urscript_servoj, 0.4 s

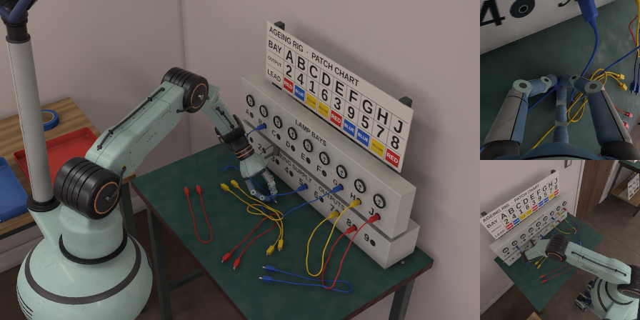R joints -22 68 74 124 -54 30, 586 70 779, 20 -62 -76, -84 -50 19, 9, tips 0 -14 147, 9 4 145, -9 8 146. Torso joints 311. Base. Camera -317 -1074 2090, 44 64 -63, 82 -57 0
servoj([-0.3808, 1.1859, 1.2838, 2.1599, -0.9436, 0.5191])
rq_move(240)
set_thumb([0.000, -0.014, 0.147])
set_index([0.009, 0.004, 0.145])
set_middle([-0.009, 0.008, 0.146])
set_torso([0.311])
set_base([0.000, 0.000, 0.0000])

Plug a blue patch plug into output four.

servoj([-0.4109, 1.1551, 1.2951, 2.1913, -0.9679, 0.5099])
rq_move(255)
set_thumb([0.000, -0.007, 0.144])
set_index([0.003, 0.002, 0.143])
set_middle([-0.003, 0.002, 0.142])
set_base([0.000, 0.000, 0.0001])
